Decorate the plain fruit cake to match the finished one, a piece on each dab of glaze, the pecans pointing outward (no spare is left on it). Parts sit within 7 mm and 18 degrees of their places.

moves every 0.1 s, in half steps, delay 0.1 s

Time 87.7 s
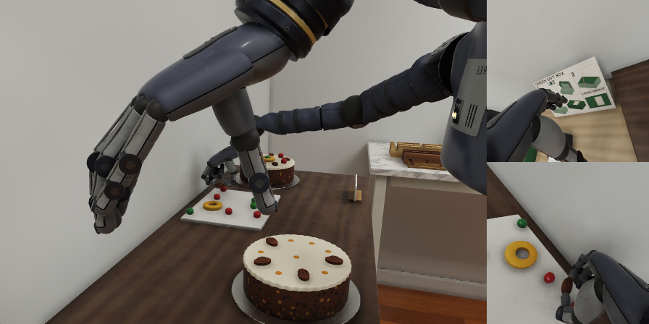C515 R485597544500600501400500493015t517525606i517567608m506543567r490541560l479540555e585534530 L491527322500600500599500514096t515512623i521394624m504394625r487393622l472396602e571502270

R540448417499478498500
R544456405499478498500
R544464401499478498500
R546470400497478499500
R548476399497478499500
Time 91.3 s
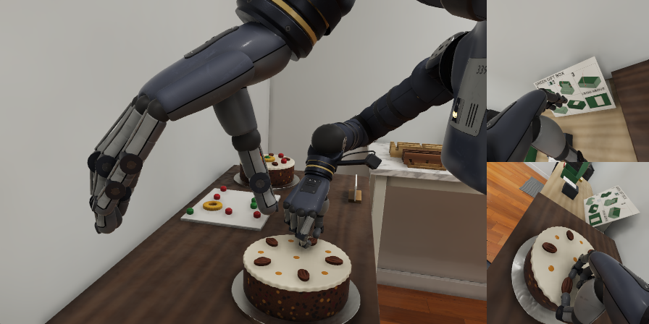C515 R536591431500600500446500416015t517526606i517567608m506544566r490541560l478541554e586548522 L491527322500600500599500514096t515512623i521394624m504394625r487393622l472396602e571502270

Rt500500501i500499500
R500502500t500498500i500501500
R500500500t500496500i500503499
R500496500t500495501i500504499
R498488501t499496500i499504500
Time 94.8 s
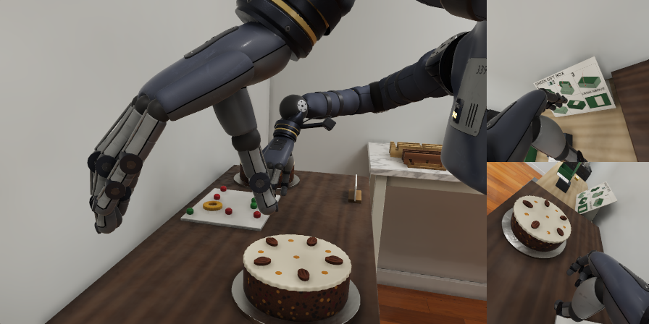C515 R522580477500600500450500414028t515519625i515581626m506543574r490540566l479539559e601525538 L491527322500600500599500514096t515512623i521394624m504394625r487393622l472396602e571502270

R470524603t500502500i500494500
R469526601t500500499i500497500
R470532600t500505499i500495499m500500499r500500499l500500499
R470536596t500502500i500497500m499500500r501500500l500500501
R475538584t500503499i500496499m500500499r500500499l500500499
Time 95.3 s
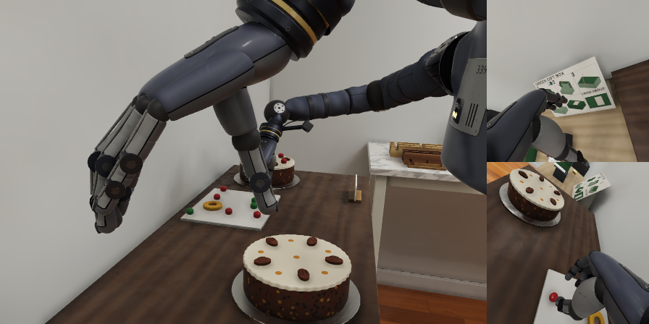C515 R514586505500600500450500413018t515524624i515570625m506543574r490540566l479539559e600525538 L491527322500600500599500514096t515512623i521394624m504394625r487393622l472396602e571502270

R479538568t500499500i500501500m500500501r500500501l500500501
R487534545i500501500r499500500
R493530525t500499501
R499518510
Ri500499500
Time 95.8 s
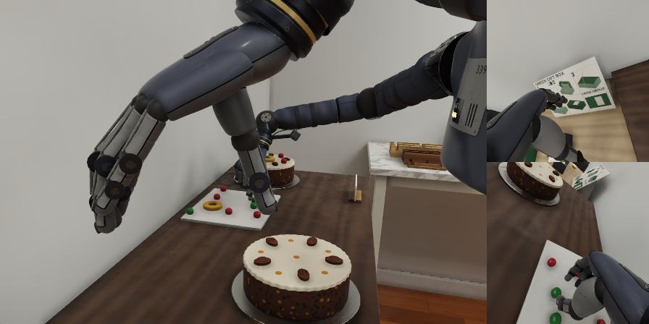C515 R510597521500600500450500413016t515525624i515569625m506543574r490540566l478539560e595531535 L491527322500600500599500514096t515512623i521394624m504394625r487393622l472396602e571502270

R500500500500500500500
hold
hold
R500510500
R502522499
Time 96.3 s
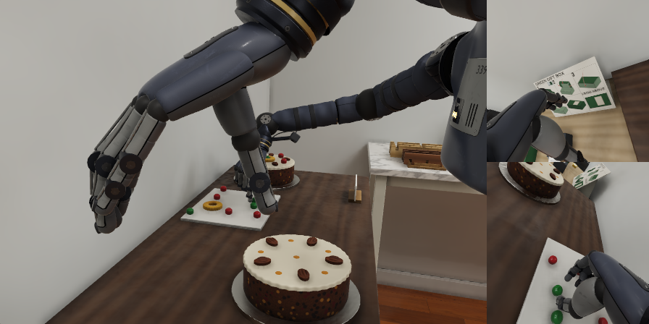C515 R510597521500600500450500413016t515525625i515568625m506543574r490540566l478539560e595531535 L491527322500600500599500514096t515512623i521394624m504394625r487393622l472396602e571502270

R502526499
R500522500
R500516500
R500510500
hold
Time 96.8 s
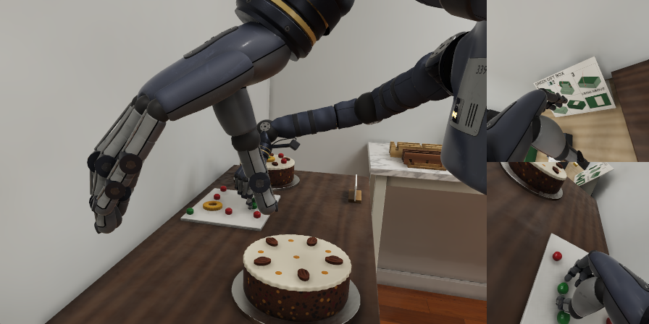C515 R510603521500600500450500414016t515525625i515568625m506543574r490540566l478539560e594534533 L491527322500600500599500514096t515512623i521394624m504394625r487393622l472396602e571502270

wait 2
Rt500506500i500496500
hold
Rt500506500i500495500
Rt500505500i500495500
Rt500505500i500495500
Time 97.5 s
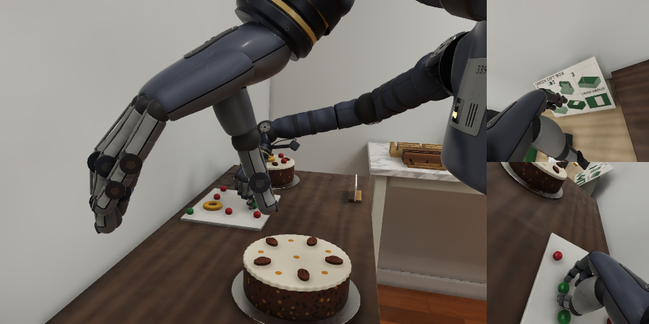C515 R510603521500600500450500413008t515531625i516564625m506543574r490540566l478539560e594534533 L491527322500600500599500514096t515512623i521394624m504394625r487393622l472396602e571502270

Rt500502499i500498499
Rt501506498i501494498m500500497r500500498l501500498
Rr501500497l501500497
R500496500t500507498i501494499m500500497
R501486497m500500497r500500497l501500497
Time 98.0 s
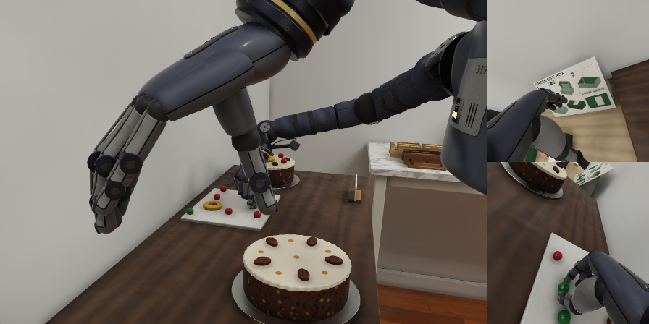C515 R510603521500600500450500413006t515532624i516563625m506543572r490540564l479539558e594534533 L491527322500600500599500514096t515512623i521394624m504394625r487393622l472396602e571502270

R502474492m500500497r500500497e506482510
R503462482m500500497l500501498
R505454465
R509450444m500500497r500501498l500501499
R514450425
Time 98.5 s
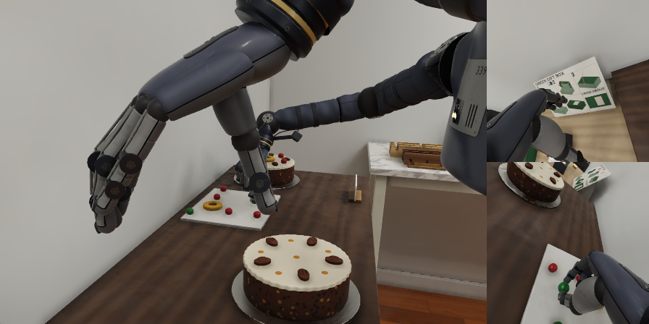C515 R511594515500600500450500413006t515533624i516563626m507544568r490540561l479540555e596530536 L491527322500600500599500514096t515512623i521394624m504394625r487393622l472396602e571502270

R517452409
R517458398
R518464395
R518470395
R517476393e481502495
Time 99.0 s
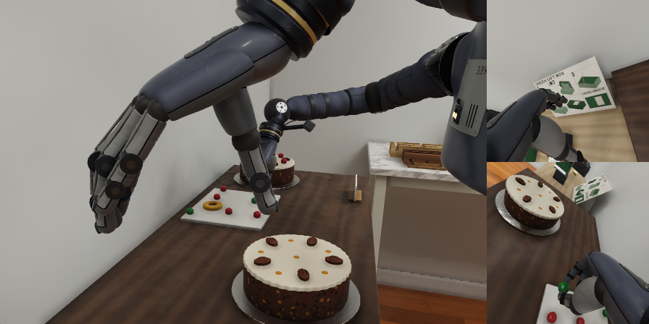C515 R515583490500600501450500413006t515533624i516563626m507544566r490541560l479540554e599526538 L491527322500600500599500514096t515512623i521394624m504394625r487393622l472396602e570502270

R518480391
R518480391
R519484392
R519486392
R519490390
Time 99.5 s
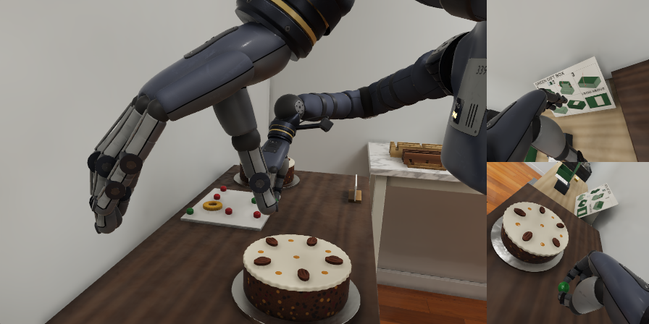C515 R520578460500600500450500413005t515533624i516563626m507544566r490541560l479540554e591530534 L491527322500600500599500514096t515512623i521394624m504394625r487393622l472396602e571502270

R519492390
R519494390
R518496391
R517502398t502506499i501493498r499501499l500500499
R517508409
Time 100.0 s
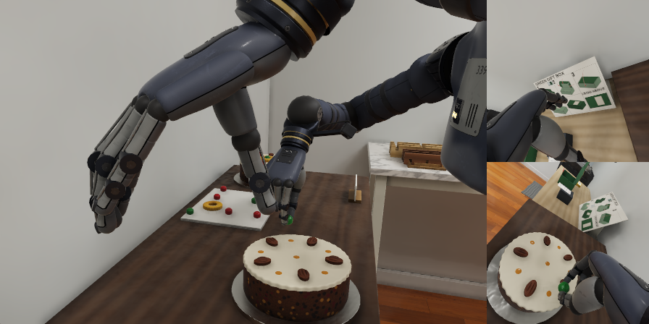C515 R524576431500600500450500413005t515533624i516563626m507544566r490541560l479540554e575539522 L491527322500600500599500514096t515512623i521394624m504394625r487393622l472396602e571502270

R513512430e463524452
R508516454
R504514475
hold
hold
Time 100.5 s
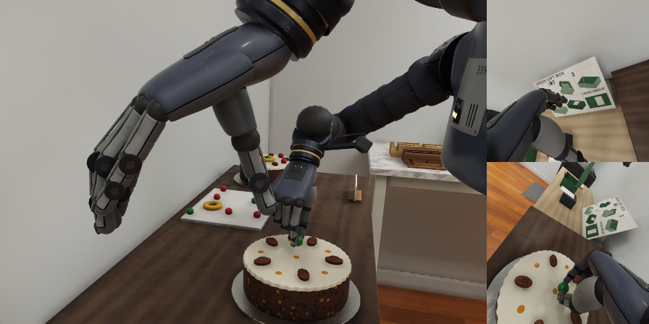C515 R527579417500600500450500413006t516532625i516562626m507544566r490541559l478540553e567546511 L491527322500600500599500514096t515512623i521394624m504394625r487393622l472396602e571502270

hold
hold
R500512500
R500524500
R501526502
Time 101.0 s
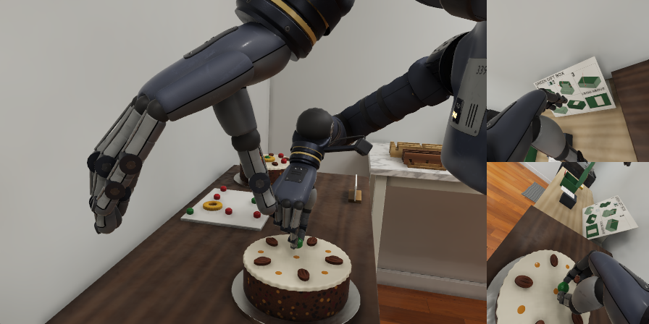C515 R527581417500600500450500413006t516532625i516562626m507544566r490541559l478540553e567546511 L491527322500600500599500514096t515512623i521394624m504394625r487393622l472396602e571502270

R501522502
R500516500
R500510500
hold
hold
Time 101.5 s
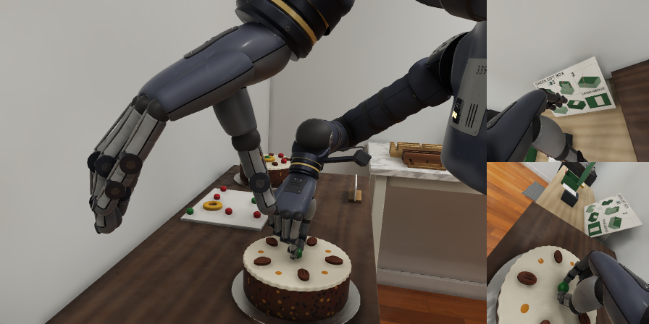C515 R527586417500600500450500413006t516532625i516562626m507544566r490541559l478540553e569548511 L491527322500600500599500514096t515512623i521394624m504394625r487393622l472396602e571502270

R500500500
hold
Rt500505499i500495499
Rt500502500i500498500
R502502499t500499500i500501500
Rt500498500i500502500
R500498500t500497500i500503500
R500492500t500496500i500504500
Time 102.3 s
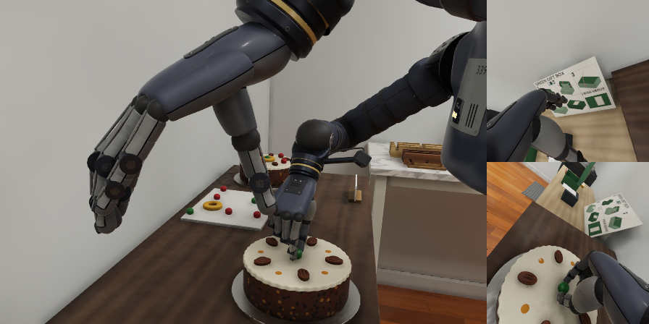C515 R527586417500600500450500413008t516531625i516564626m507544566r490541559l478540553e569549511 L491527322500600500599500514096t515512623i521394624m504394625r487393622l472396602e571502270

R499484503t500495500i500504500m500500502r500500502l500500502
R498472508t500496499m500501504
R493460516m500500504
R486452536m500501504r500500502l500500502
R477454560m500500502
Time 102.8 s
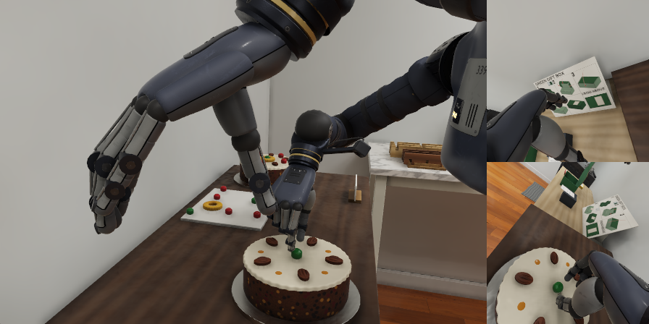C515 R526580418500600500450500413016t516525624i516569626m507544569r490541561l478540555e568546512 L491527322500600500599500514096t515512623i521394624m504394625r487393622l472396602e571502270

R469464583m500500502r500500502
R466478596t499500500m500500502r500500502l501500502
R462494603r500500502
R460504602m500500502r500500502
R461512601l500499501
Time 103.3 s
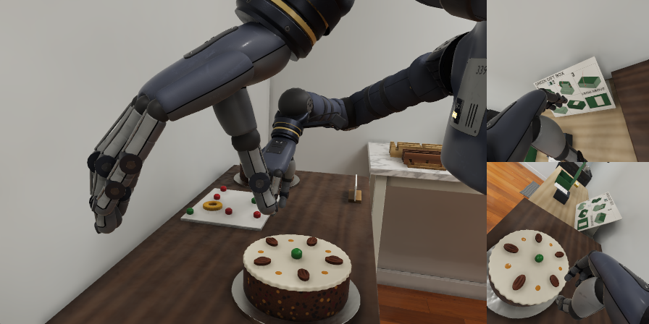C515 R518572440500600500450500413017t515525624i516569626m507544573r490541564l478540558e576536525 L491527322500600500599500514096t515512623i521394624m504394625r487393622l472396602e571502270

R461516601r500499501
R463520600r500499501
R463524600l501500501
R463528600r500500501
R462530598
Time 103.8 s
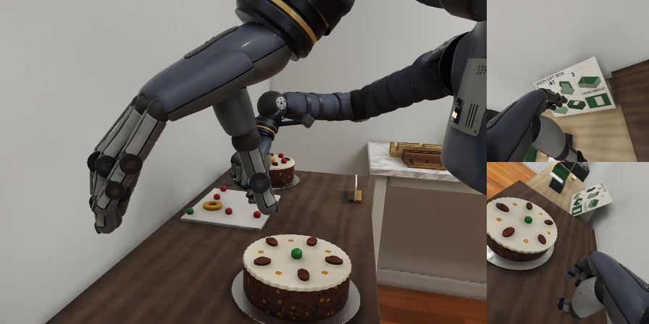C515 R507578470500600500450500413016t515525624i516569626m507544574r490540566l479539559e585531532 L491527322500600500599500514096t515512623i521394624m504394625r487393622l472396602e571502270

R461534596
R463536595e494500497
R465540594e487502494
R465542592
R468542581
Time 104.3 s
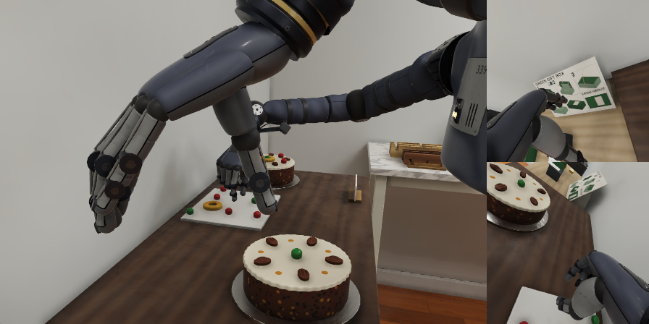C515 R498586494500600500450500413016t515525624i516569626m507544574r490541566l479539560e584532531 L491527322500600500599500514096t515512623i521394624m504394625r487393622l472396602e571502270

R475540568
R482534545
R490526527
R495514512
hold
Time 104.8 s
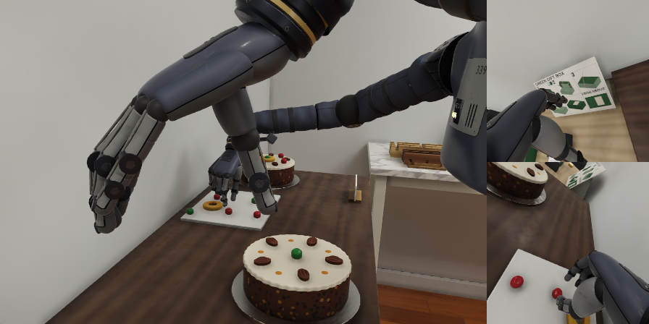C515 R492597510500600500450500413016t515525624i516569626m507544574r490541566l479539560e578535526 L491527322500600500599500514096t515512623i521394624m504394625r487393622l472396602e571502270

hold
hold
R500512500
R501524502
R500528500
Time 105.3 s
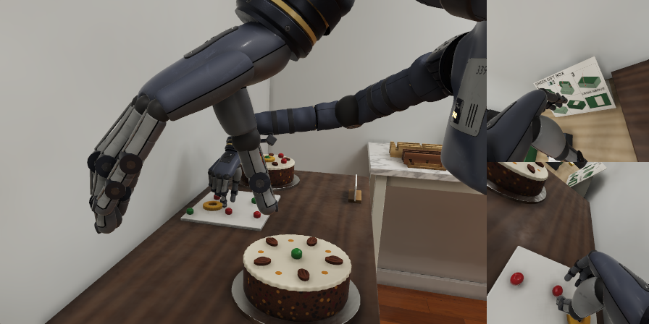C515 R492598510500600500450500413016t515525624i516569626m507544574r490541566l479539560e578536526 L491527322500600500599500514096t515512623i521394624m504394625r487393622l472396602e571502270

R500522500
R500516500
R500510500
hold
hold
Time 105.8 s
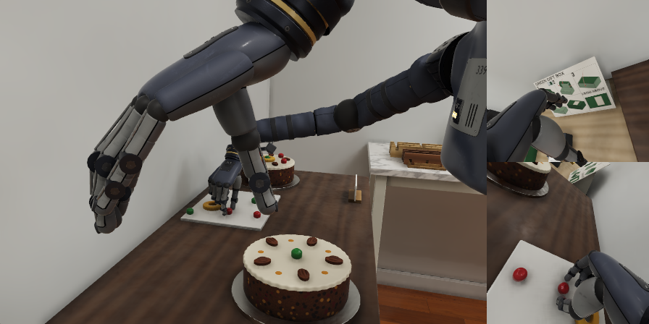C515 R492603510500600500450500413016t515525624i516569626m507544574r490541566l479539560e577538524 L491527322500600500599500514096t515512623i521394624m504394625r487393622l472396602e571502270

hold
Rt501504500i500493499
hold
Rt500504500
Rt500503500i500496500
Rt500503500i500496500
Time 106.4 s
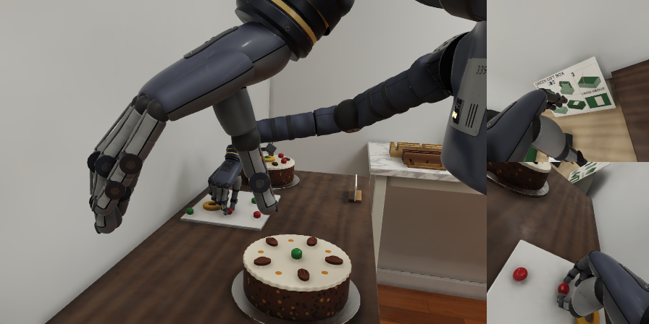C515 R492603510500600500450500413009t515529624i516562625m507544574r490541566l479539560e577538524 L491527322500600500599500514096t515512623i521394624m504394625r487393622l472396602e571502270

Rt500499500i499500500
Rt500503499i500497499m500500499r500500499l500500499
Rt500505498i501496498m500500497r500500497l500500497
R502496499t500506499i501495499
R502486499500498500500m500500497r500500497
R505474493500496500500m500500497r500500497l501500498
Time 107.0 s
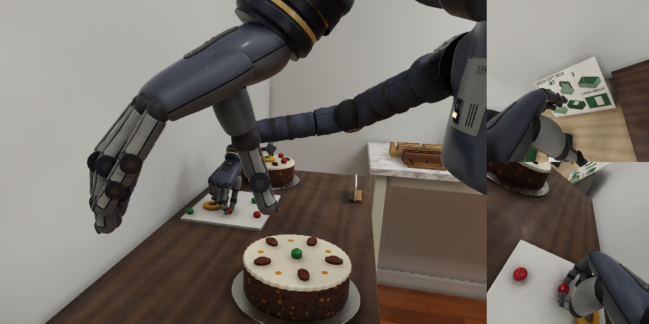C515 R492602510500600500450500413007t515530624i516561625m507544571r490540563l479539557e577538525 L491527322500600500599500514096t515512623i521394624m504394625r487393622l472396602e571502270

R508462482500494500500t501505499i501495499m500500497l501501498
R515454466500490500500t501506499m500500497r500501497l500501498
R523450448500486500500e515480519
R531450429500484500500e517480518
R537454416500484500500e515486514
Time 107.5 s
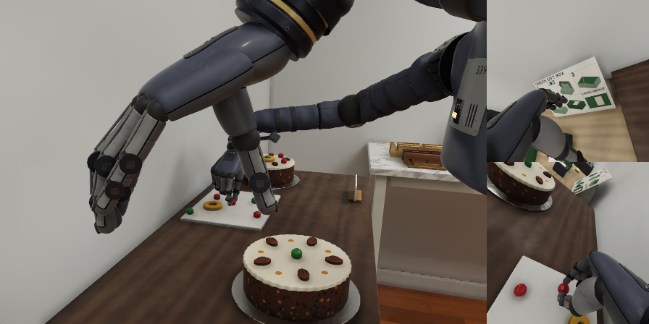C515 R496591501500600501458500409007t515531624i516561626m507544567r490541560l478540555e581533529 L491527322500600500599500514096t515512623i521394624m504394625r487393622l472396602e571502270

R541460407499484498500e512492509
R542464404497484499500e505496504
R542468404497484499500
R542474402499482498500
R543476399500482500500
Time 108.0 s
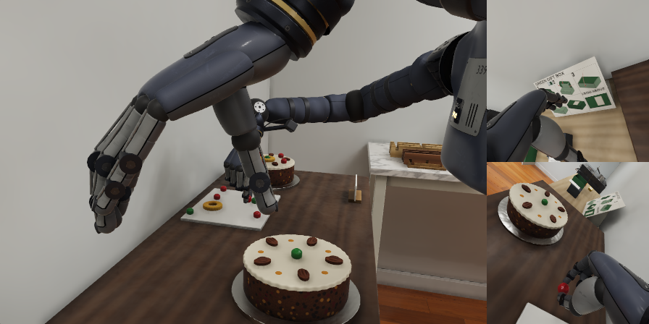C515 R507581476500600500472500404007t515531624i516561626m507544567r490541560l478540555e582532530 L491527322500600500599500514096t515512623i521394624m504394625r487393622l472396602e571502270

R543478399500484500500
R543480399499484498500
R544484401499484498500
R546488400498484501500e464510474
R545490398498484501500
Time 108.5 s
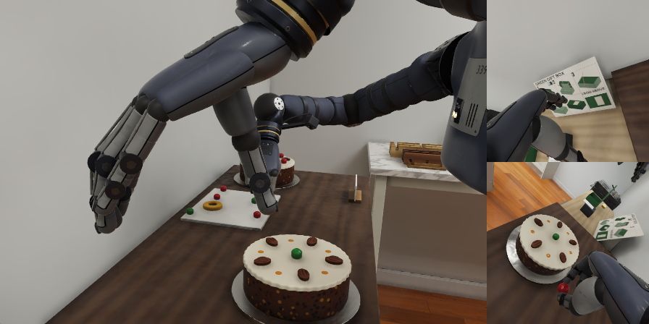C515 R517577451500600501486501401007t515531624i516561626m507544567r490541560l478540555e577535526 L491527322500600500599500514096t515512623i521394624m504394625r487393622l472396602e571502270

R543490399500484500500t501505499i500494498m500500499l500500499
R543492399499484498500
R545498398499484498500
R545502398500484500500
R542506404498482501500
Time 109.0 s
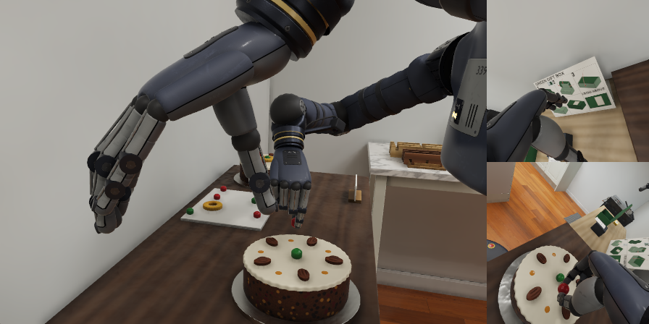C515 R529575423500600500501500400007t515530625i516560625m507544567r490541559l478540554e565540515 L491527322500600500599500514096t515512623i521394624m504394625r487393622l472396602e571502270

R537512416498482501500
R528518437500486500500
R517522462500488500500
R508518482500490500500
R503508494
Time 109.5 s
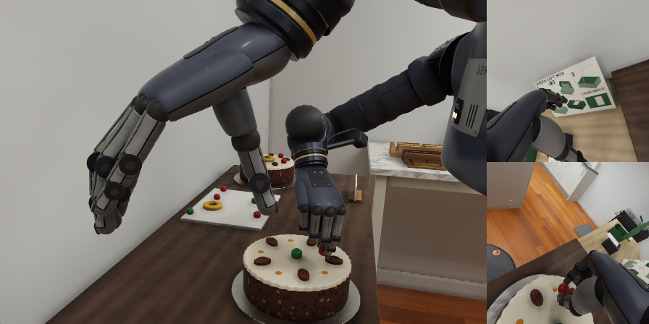C515 R537579403500600501517501401007t515530625i516560625m507544566r490541559l478540554e556545499 L491527322500600500599500514096t515512623i521394624m504394625r487393622l472396602e570502270

hold
R501500502497500499500
hold
hold
R500512500
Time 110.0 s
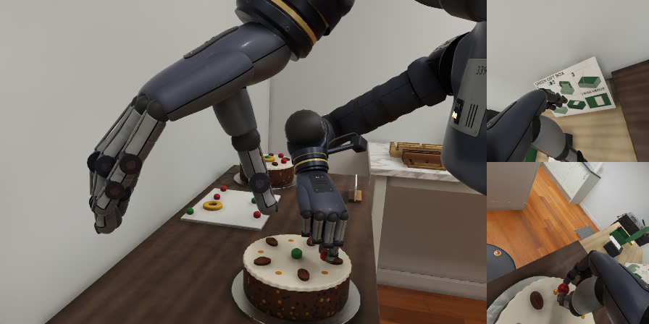C515 R538580403500600500518500402007t515530625i516560625m507544566r490541559l478540554e556546500 L491527322500600500599500514096t515512623i521394624m504394625r487393622l472396602e571502270

R498524501
R500528500
R500522500
R500514500
R500510500
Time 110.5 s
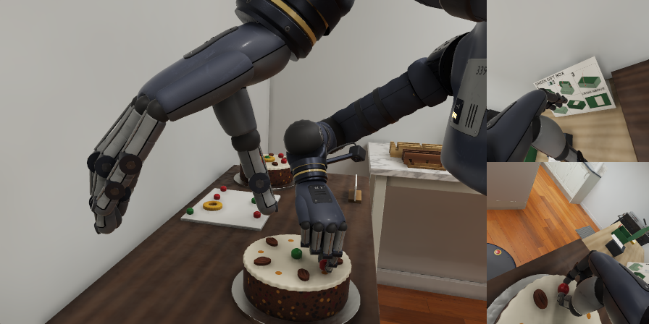C515 R538585403500600500518500402007t515530625i516560625m507544566r490541559l478540554e558548499 L491527322500600500599500514096t515512623i521394624m504394625r487393622l472396602e571502270

hold
hold
hold
Rt500503499i500497499
R500502500t500501500i500499500
Rt500498500i500501500
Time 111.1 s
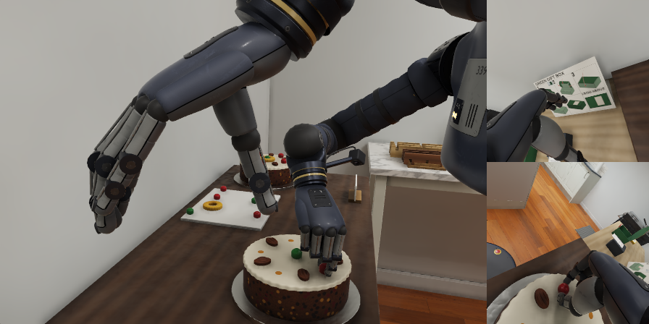C515 R538586403500600500518500402008t515530624i515561625m507544566r490541559l478540554e558548499 L491527322500600500599500514096t515512623i521394624m504394625r487393622l472396602e571502270

R501498502t500497500i500503500
R501492502t500496500i500504500
R499484503500502500500t500496500i499506500m500500502r500500502l500500501
R498470508500506500500t500498500m500501503r500500503l501499503
R495458519500508500500i500503500m499501504r500500503l501499504
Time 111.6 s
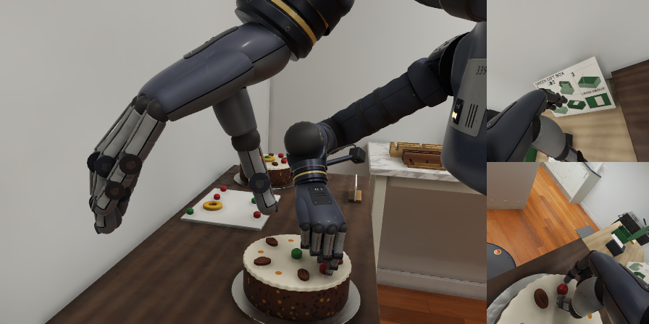C515 R538584403500600500517500401014t515526625i515565625m507544567r490541560l478540554e558548500 L491527322500600500599500514096t515512623i521394624m504394625r487393622l472396602e571502270

R489452541500510500500m499501503r500500503l501499504
R482454566500512500500l500500502
R478466589500512500500m500500502r500500502l500500502
R474480603500512500500
R474494610502514499500r500499501
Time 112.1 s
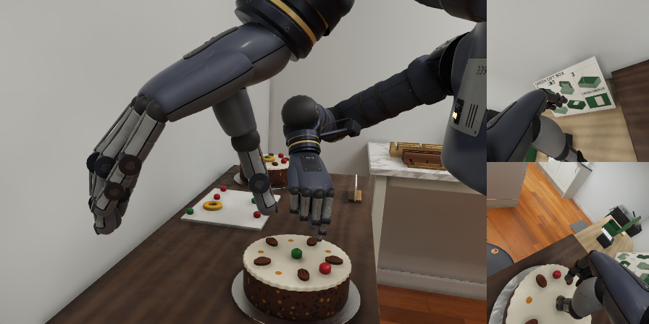C515 R533573420500600500506500400017t515525625i515568626m506545571r490541564l479539559e565540515 L491527322500600500599500514096t515512623i521394624m504394625r487393622l472396602e571502270

R472504611502514499500m500500501r500499501
R471512609500514500500e562470559
R471516609500512500500m500499501r500500501
R471520609500512500500m500499501
R472524607502514499500
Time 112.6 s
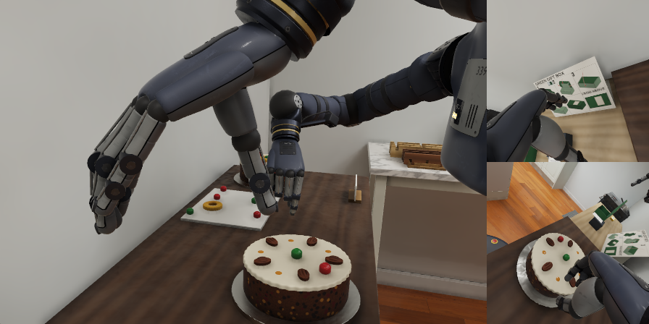C515 R526574446500600500495500400017t515525625i515568626m506545573r490540566l479539559e579534528 L491527322500600500599500514096t515512623i521394624m504394625r487393622l472396602e571502270

R473528606502514499500m500500501
R473530606500514500500m500500501
R473534606500514500500
R472536604500512500500
R472540604503512501500
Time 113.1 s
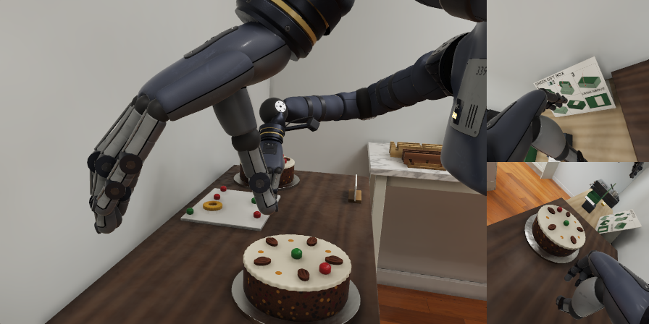C515 R519582475500600499482499402016t515525625i515568626m506544574r490540566l479539560e591530534 L491527322500600500599500514096t515512623i521394624m504394625r487393622l472396602e571502270

R473542601503514501500
R478542589500514500500
R482540573500512500500e499502498
R487536549503512501500
R492528530503510501500
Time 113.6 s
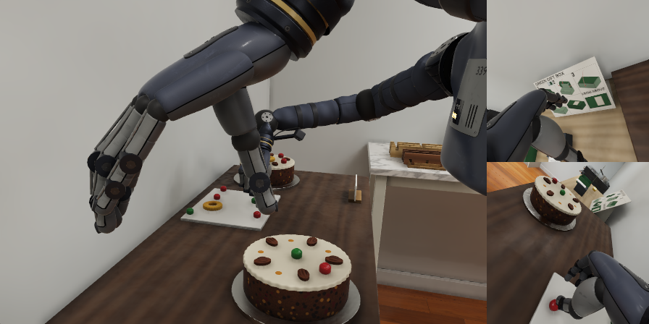C515 R513593500500600499471499404016t515525625i515568626m506544574r490540566l479539560e593531534 L491527322500600500599500514096t515512623i521394624m504394625r487393622l472396602e571502270

R497516511500506500500
R498504504
hold
hold
R502510499
